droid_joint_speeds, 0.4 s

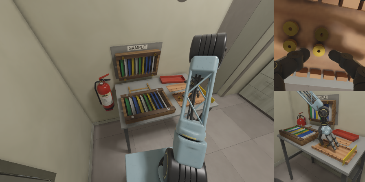R joints 22 41 -19 99 18 41 27, 617 -415 39, 1 -2 -100, 22 -98 3, 36, tips 0 -31 175, 30 107 171, 0 28 178, -30 106 171. Torso joints 487. Base. Camera 21 191 796, 71 -10 -70, -15 -99 0

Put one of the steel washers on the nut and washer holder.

[-0.02, -0.16, -0.05, -0.07, -0.06, 0.26, 0.04, 0.74, 0.000, 0.003, 0.000, 0.000, 0.020, -0.017, 0.000, 0.000, 0.000, 0.000, 0.027, -0.022, 0.000, 0.000, 0.000, 0.000]
